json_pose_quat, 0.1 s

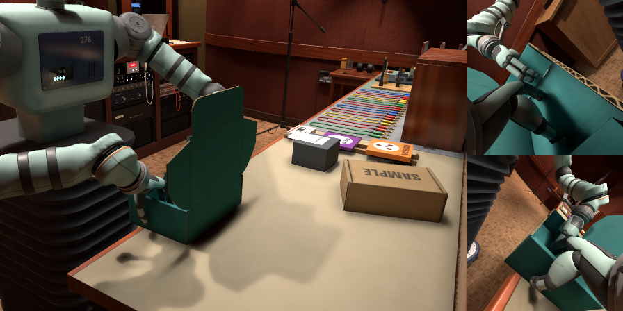R 419 -99 852, 0 11 -99, 7 99 11, 40, tips 13 15 105, 18 66 105, 4 68 105. L 445 16 833, 17 -1 -99, 0 100 -1, 79, tips 13 6 104, 18 -85 106, 3 -85 105. Base. Camera 910 -662 1278, -44 82 -36, 87 49 4
{"right": {"position": [0.419, -0.099, 0.852], "rotation": [0.001, -0.033, -0.998, -0.054], "gripper": 0.040, "thumb": [0.013, 0.015, 0.105], "index": [0.018, 0.066, 0.105], "middle": [0.004, 0.068, 0.105]}, "left": {"position": [0.445, 0.016, 0.833], "rotation": [0.086, 0.002, 0.996, -0.007], "gripper": 0.079, "thumb": [0.013, 0.006, 0.104], "index": [0.018, -0.085, 0.106], "middle": [0.003, -0.085, 0.105]}, "base": [0.000, 0.000, 0.000]}

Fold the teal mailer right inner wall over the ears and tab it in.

{"right": {"position": [0.420, -0.101, 0.844], "rotation": [0.000, -0.033, -0.999, -0.019], "gripper": 0.029, "thumb": [0.013, 0.021, 0.103], "index": [0.017, 0.059, 0.105], "middle": [0.004, 0.064, 0.105]}, "left": {"position": [0.445, 0.017, 0.828], "rotation": [0.085, 0.003, 0.996, -0.005], "gripper": 0.064, "thumb": [0.015, 0.001, 0.106], "index": [0.018, -0.081, 0.107], "middle": [0.004, -0.084, 0.106]}}
